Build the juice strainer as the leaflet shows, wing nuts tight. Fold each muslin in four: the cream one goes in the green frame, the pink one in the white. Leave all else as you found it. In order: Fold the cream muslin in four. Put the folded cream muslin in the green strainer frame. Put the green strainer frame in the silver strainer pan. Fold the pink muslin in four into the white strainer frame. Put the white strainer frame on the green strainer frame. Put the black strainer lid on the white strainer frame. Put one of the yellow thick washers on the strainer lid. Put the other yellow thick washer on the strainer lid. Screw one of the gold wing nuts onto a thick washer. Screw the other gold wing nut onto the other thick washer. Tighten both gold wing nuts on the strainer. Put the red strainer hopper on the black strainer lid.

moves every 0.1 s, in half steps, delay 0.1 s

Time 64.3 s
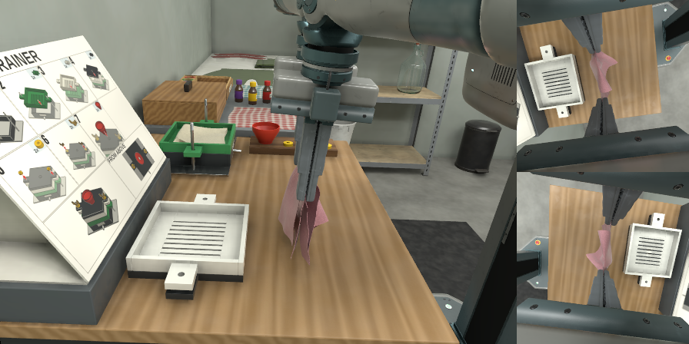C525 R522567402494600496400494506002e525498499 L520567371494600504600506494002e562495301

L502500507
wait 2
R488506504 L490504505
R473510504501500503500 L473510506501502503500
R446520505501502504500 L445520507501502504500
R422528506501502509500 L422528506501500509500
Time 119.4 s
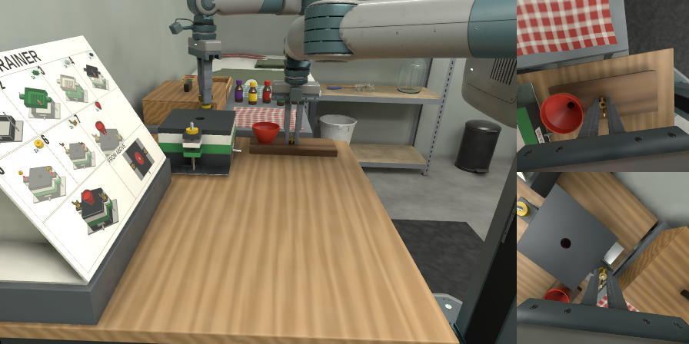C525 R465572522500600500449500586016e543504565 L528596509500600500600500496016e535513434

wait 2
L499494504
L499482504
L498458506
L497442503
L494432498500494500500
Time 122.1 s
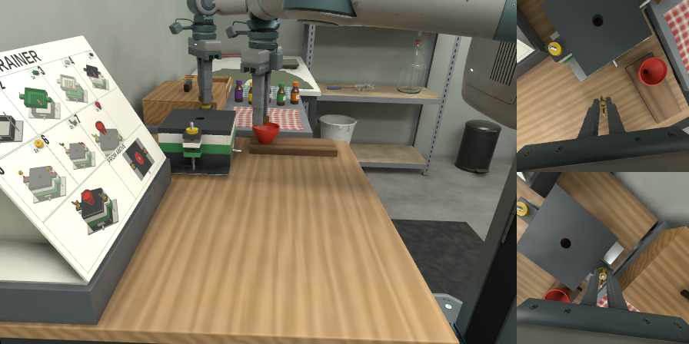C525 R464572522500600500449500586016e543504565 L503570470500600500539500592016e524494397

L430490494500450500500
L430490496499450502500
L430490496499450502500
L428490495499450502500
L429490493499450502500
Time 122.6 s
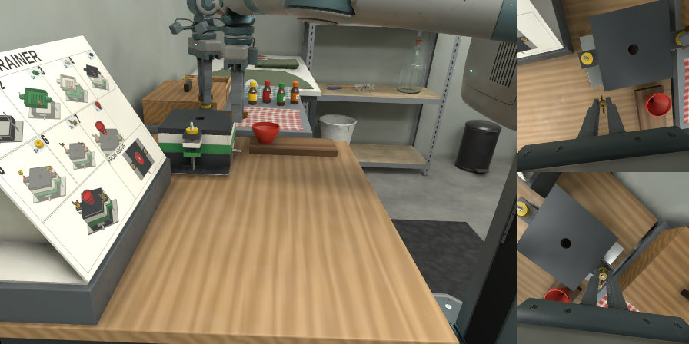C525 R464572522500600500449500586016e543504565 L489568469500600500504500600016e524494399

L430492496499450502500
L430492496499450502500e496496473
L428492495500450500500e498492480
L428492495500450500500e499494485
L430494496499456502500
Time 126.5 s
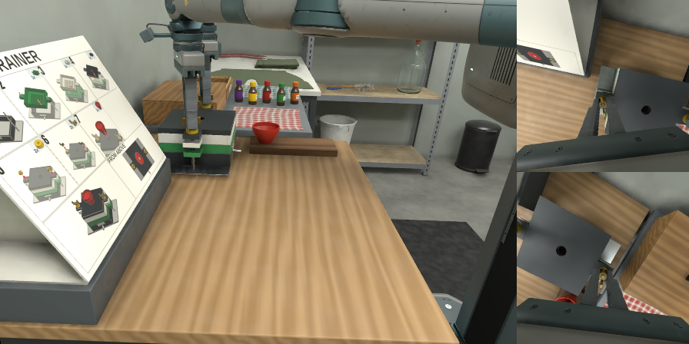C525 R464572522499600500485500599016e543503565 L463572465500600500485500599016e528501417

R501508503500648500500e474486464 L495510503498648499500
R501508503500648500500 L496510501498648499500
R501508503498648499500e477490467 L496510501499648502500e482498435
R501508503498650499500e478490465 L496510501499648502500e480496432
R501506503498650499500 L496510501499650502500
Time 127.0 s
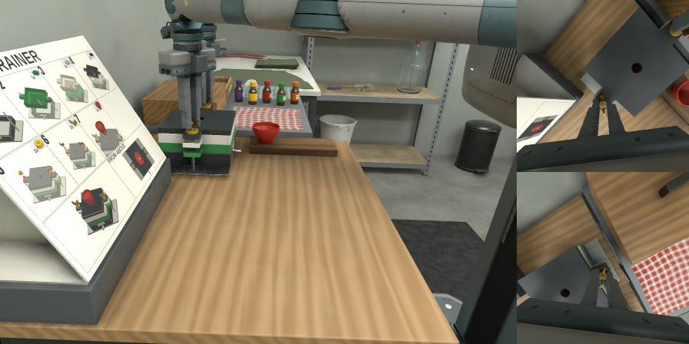C525 R465572523499600500577500563016e543503565 L463572466500600501578500563016e528501417

R501506503500650500500 L494510500497650501500
R501506503500648500500 L494510498497650501500
R501506503500642500500e476490465 L494510498497642501500
R502506501500602500500 L492508497497602501500
R500506500500558500500 L492508499497558501500
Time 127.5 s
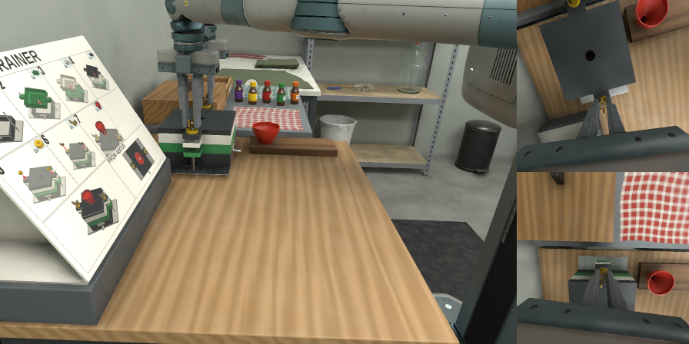C525 R465572523500600501597500477016e543504565 L463572466500600501597500476016e528502416

hold
hold
hold
hold
R499506502498454499538 L492508499497454501538e483494437
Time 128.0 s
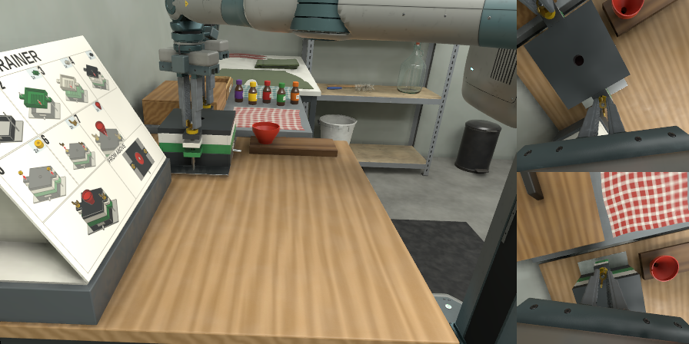C525 R465572523500600501592500461016e543503565 L464572466500600501592500461016e528502417

R499504502498408499500 L492506499497406501500e482494439
R501500503500370500500e477488467 L495502503500368500500e484490440
R503496503500356500500 L498496506500356500500
R503498503500354500500 L500496506500354500500
R504502501500352500500e477486467 L498500506500352500500
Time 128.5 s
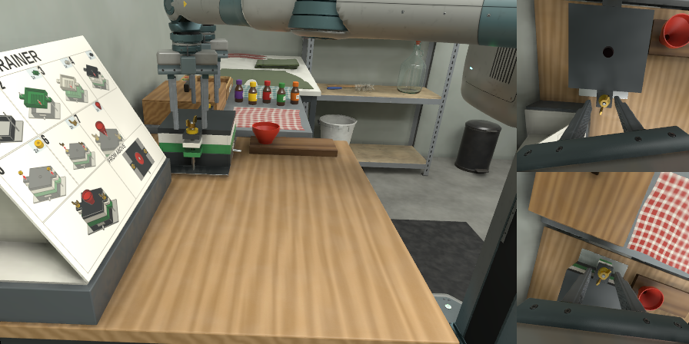C525 R464571522500600501592500539054e543503565 L463572465500600500592500539054e528501416

R502504501500352500500e477484467 L496502505500352500500e484492446
R500502500500352500500 L496504505500352500500
R499502502498352499500 L496502505500352500500
R501502503498352499500 L499502504500352500500
R501504503500352500500e474490464 L497502503501352498500e484492446
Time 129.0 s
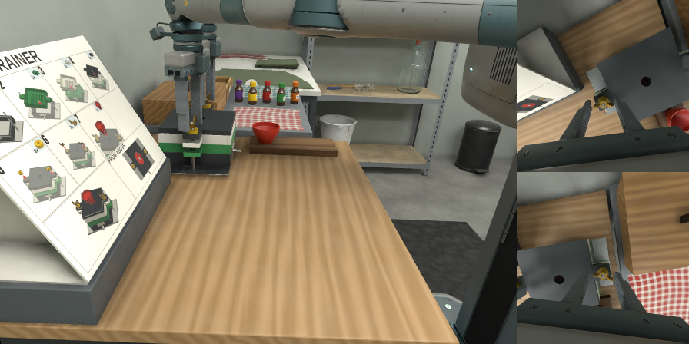C525 R465571522500600500523500597054e544503565 L463572465499600500522500597054e528501417

R501504503500352500500 L497502503501352498500
R501502503500352500500 L496502505500352500500
R501502503500352500500e476486465 L496502505500352500500
R501502503500352500500e475484466 L496502505500352500500e484492442
R501502503500368500460 L497502503500368500460
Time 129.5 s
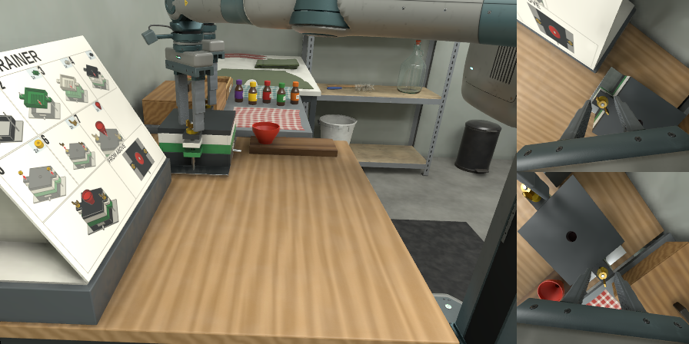C525 R465571523500600500427500569054e544504565 L463572465500600500427500568054e528500417

R500502500500444500460 L497502503500446500460
R500502500500534500464 L497502503500534500468
R500504500500606500500e476494465 L494502504500606500500e484496442
R500504500500636500500 L494502504500636500500
R499504502500646500500e478486465 L494502504500646500500
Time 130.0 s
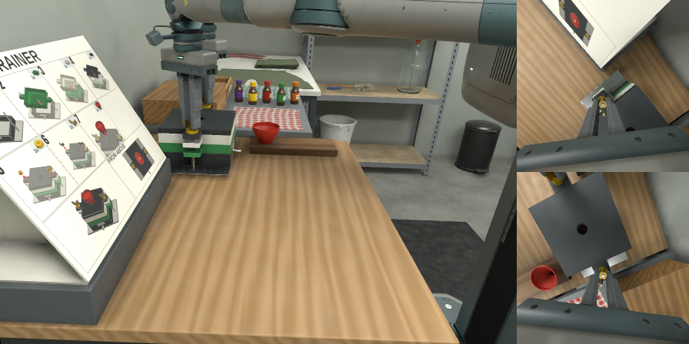C525 R465571523500600500423500564016e543504565 L463572465500600500423500564017e528500417

R499502502500648500500 L494502504500648500500
R499502502500648500500 L494502504500648500500
R499502502500648500500e477486467 L494502504499648502500e480494439
R499502502499648502500 L494502504499648502500
R499502502499648502500 L495502503499648502500
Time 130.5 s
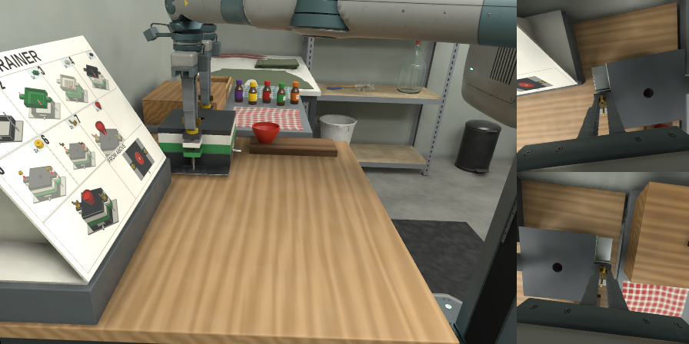C525 R465571522500600500516500599016e543504565 L463572465500600500516500599016e528501417

R499502502500648500500e476484465 L495502503500648500500
R499502504500648500500 L495502503500648500500
R499502504500648500500e476486465 L495502503500648500500e484496440
R501502504500648500500 L495502503499648502500
R501502504500648500500e474486464 L495502503499648502500
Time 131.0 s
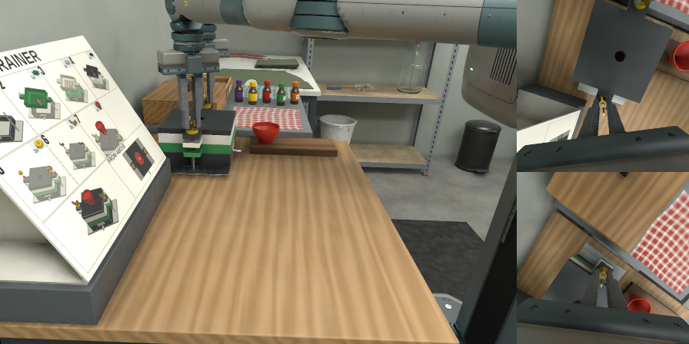C525 R465572522500600500593500536016e543503565 L463572465500600500593500536016e528501417

R501502504500642500500 L495502503499640502500
R501502504500602500500 L493502502499602502500
R501502504500558500500
L493502502499522502500
hold
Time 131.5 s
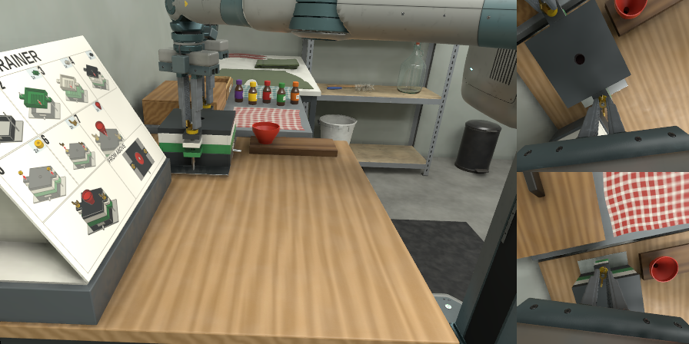C525 R465572522500600500593500462016e543503565 L463572465500600501593500462016e528502416

hold
hold
R501502504500452500538 L493502502500452500538
R501502504500406500500e476488465 L493502502500406500500e484494442
R501504503500368500500 L495504503500368500500
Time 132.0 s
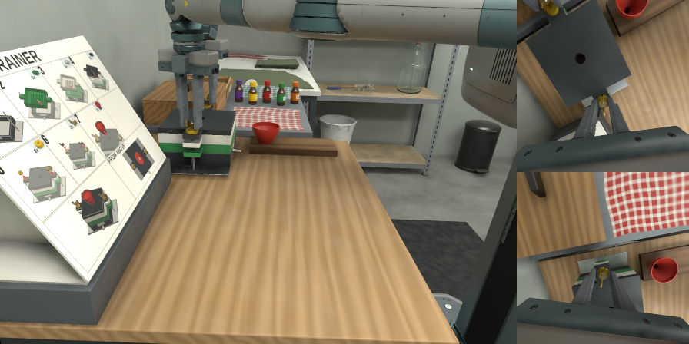C525 R465571523500600500596500471049e543503565 L463572465500600501596500471040e528502416

R502504501500356500500 L496504505500356500500
R502504501500352500500e475488466 L498504506498354499500e485494442
R502502501500352500500 L498502506498352499500
R501502503500352500500 L496502505498352499500
R501502503500352500500e476488465 L497502503500352500500e484492442
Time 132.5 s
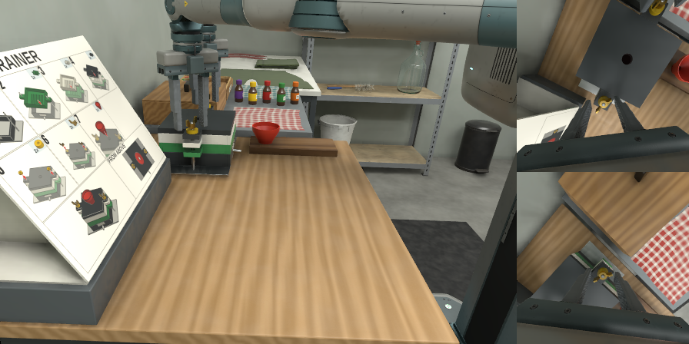C525 R465572522500600500568500573054e544503565 L463572465500600500568500573054e528501417

R501502503500352500500 L497502503500352500500
R502502501500352500500 L497502503500352500500
R502502501500352500500e476490465 L497502503500352500500
R501504503500352500500e474488464 L496502505500352500500e485492444
R501504503500352500500 L496502505500352500500
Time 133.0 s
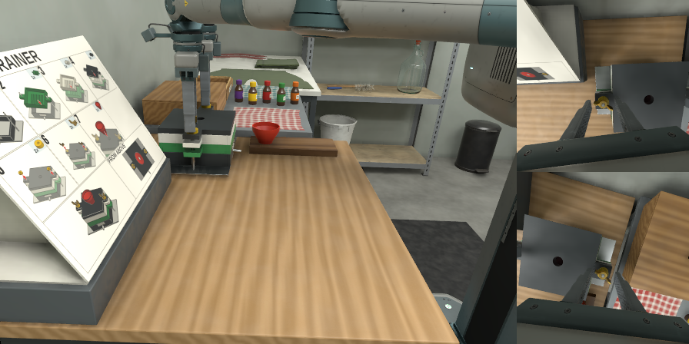C525 R465572522500600500481500598054e544504565 L463572465500600500481500598054e528501417

R499502502500352500500 L496502505500352500500
R500502500500352500500e473486461 L497502503500352500500e484492442
R502502501500368500460 L497502503500368500460
R501502503500444500460 L497502503500444500460
R501502503500534500471 L496502505500534500460
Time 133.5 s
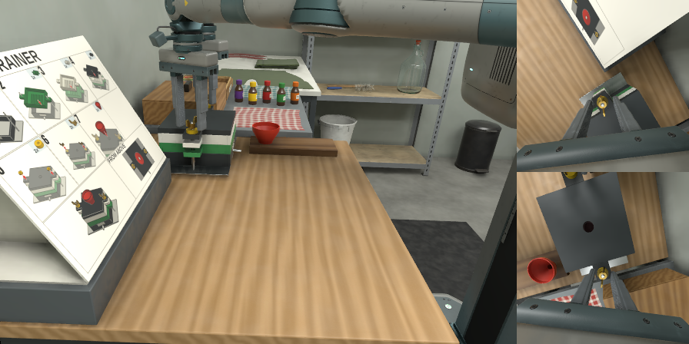C525 R465572522500600500407500537021e543503565 L463572465500600500407500537033e528500418

R501502503500606500500e476488465 L496502505500606500489e484494440
R501502503500638500500 L494502504500638500500
R501502503498646499500 L494502504500646500500
R499502502498648499500e476484465 L494502504500648500500
R499502502500648500500 L494502504500648500500
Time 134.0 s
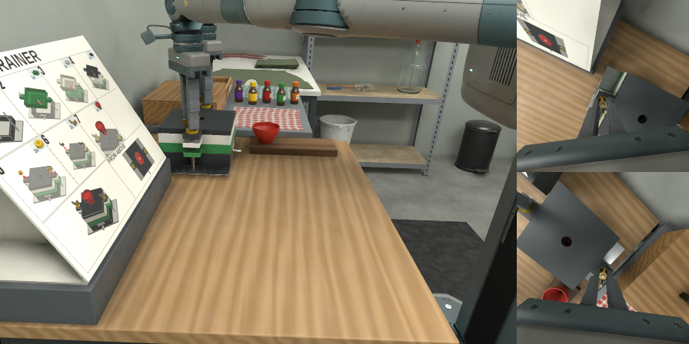C525 R465572522500600500465500594016e544504565 L463572465500600500465500594016e528501417

R499502502500648500500 L497502503500648500500
R501502503500648500500e476490465 L497502503500648500500e481494437
R501502503500648500500 L497500503500648500500
R501502503500648500500 L497500503500648500500
R501500503500648500500e476486465 L495500503500648500500
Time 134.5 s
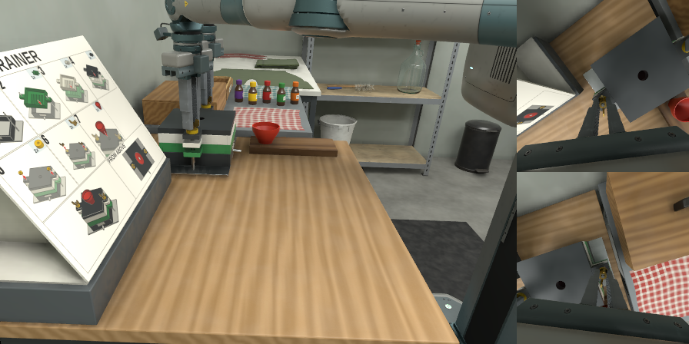C525 R465572522500600500555500584016e544503565 L463572465500600500555500584016e528501417

R501500503500648500500 L495500503500648500500
R501500503500648500500e476488465 L495500503499648502500e482496439
R501500503500648500500e476484465 L495500503499648502500
R501500503500640500500 L495500503499640502500
R501500503500602500500 L495500503499602502500
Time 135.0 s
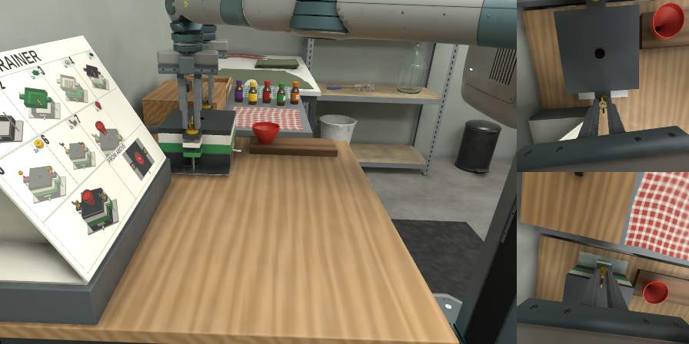C525 R465572522500600500599500485016e543503565 L463572465500600500599500485016e528501417

R501500503500558500500
L493500502499522502500
hold
hold
hold
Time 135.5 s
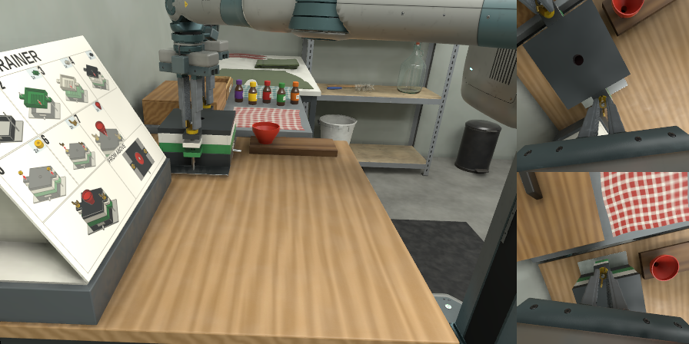C525 R465572522500600500592500461016e544503565 L463572465500600500592500461016e528502416

R501500503500452500538 L493500502499452502538
R501502503500406500500 L493502502499406502500
R501502503500368500500e476488465 L495502503500368500500e484494440
R501502503500356500500 L498504506500356500500
R501502503500354500500 L498502506500354500500
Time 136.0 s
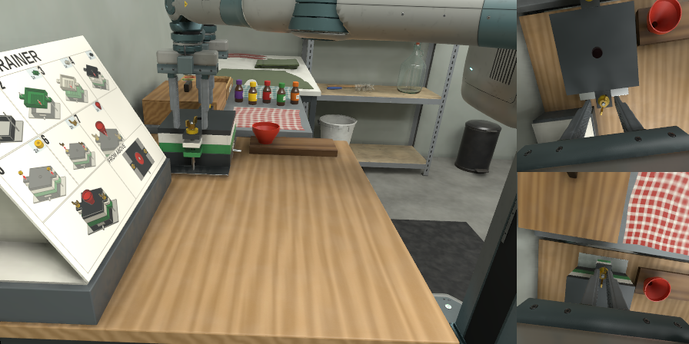C525 R465572522500600500598500520018e544504565 L463572465499600500598500519054e528501416

R501502503500352500500e474486464 L498502506500352500500e485494444
R501504503500352500500 L497502503500352500500
R499502502500352500500 L497502503500352500500
R500502500500352500500 L497502503500352500500e485494444
R500502500500352500500 L497502503501352498500
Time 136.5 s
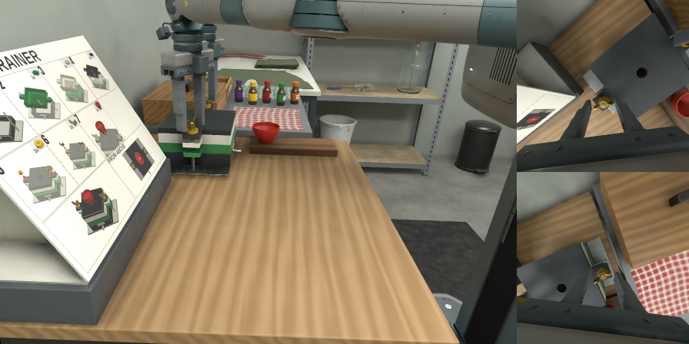C525 R465572523500600500542500591054e544504565 L463572465499600500542500591054e528501416

R502504501500352500500 L496502505501352498500
R501504503500352500500e474488464 L496504505500352500500e484492446
R501502503500352500500 L496504505500352500500
R501500503500352500500 L497502503500352500500
R502502501500352500500e476486465 L497502503500352500500
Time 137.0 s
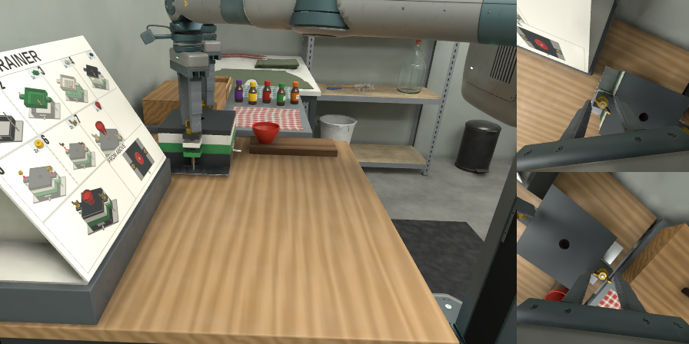C525 R464572523500600500443500582054e544504565 L463572465500600500443500582054e528500417

R502504501500368500460 L497502503500368500460e484492440
R501502503500444500460 L496502505500444500460
R501502503500534500460 L496500505500534500467
R501502503500606500489 L494500504500606500500
R501502503500636500500e474490464 L494500504500638500500e484496442
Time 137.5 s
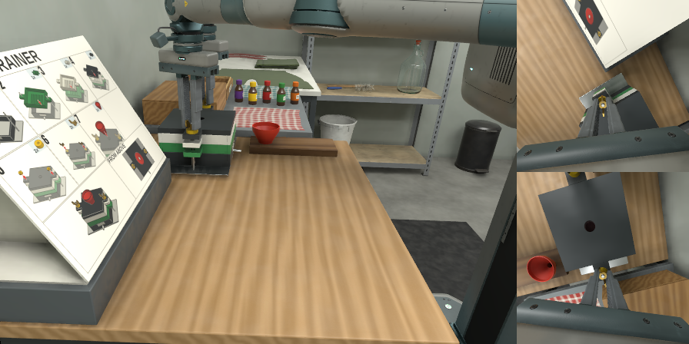C525 R465572522500600500412500548017e544503565 L463572465500600500412500548016e528500417

R501502503500646500500 L494500504500646500500
R501502503500648500500 L496500505500648500500
R499502502500648500500e476486465 L497500503500648500500e483494437
R501500503500648500500 L497500503500648500500
R501500503500648500500 L497500503500648500500
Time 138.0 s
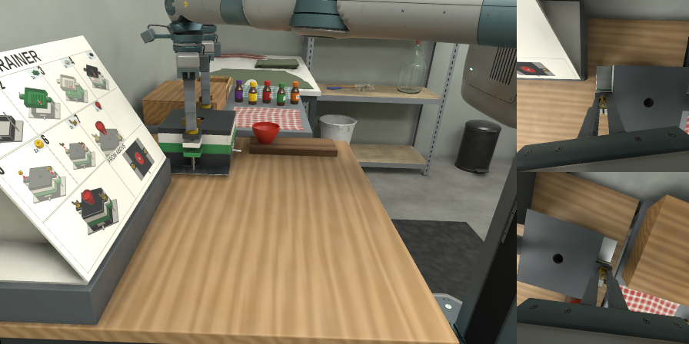C525 R465572522500600500495500600017e544504565 L463573465500600500495500600016e528501417

R501500503500648500500e476484465 L497500503499648502500
R501500503500648500500 L497500503499648502500
R501500503500648500500e477488463 L497500503499648502500e484496440
R501500503500648500500 L495500503500648500500
R501500503500648500500e476484465 L495500503500648500500
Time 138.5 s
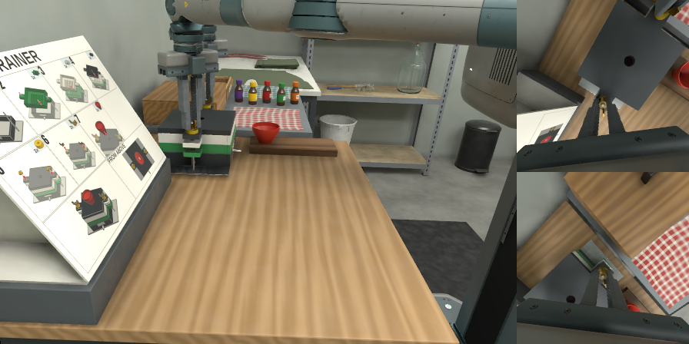C525 R465572522500600500584500554017e544503565 L463573465500600500584500554016e528501416

R501500503500648500500 L495500503499648502500
R501500503500642500500e476484465 L495500503499640502500e484496442
R501500503500602500500 L495500503499602502500
R501500503500558500500
L493500502499522502500
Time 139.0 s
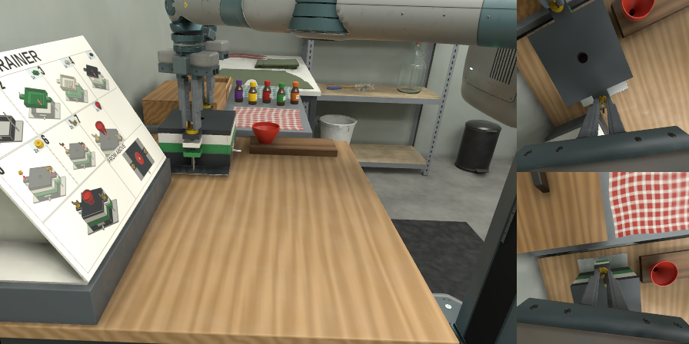C525 R465572522500600500594500466017e544503565 L463573465500600501594500466016e528502416

hold
hold
hold
R501500503500452500538 L493500502499452502538
R501502503500406500500 L493500502499406502500
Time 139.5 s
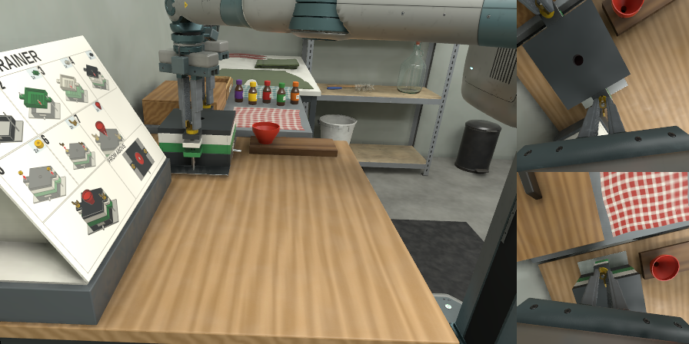C525 R465572522500600500594500465028e544503565 L463573465500600501593500464016e528502416

R501502503500368500500e476488465 L493500502499368502500
R502506501500356500500 L497504503500356500500
R501504503500354500500 L497504503500352500500
R501502503500352500500e474488464 L497502503501352498500e484488446
R501502503500352500500 L498502506501352498500
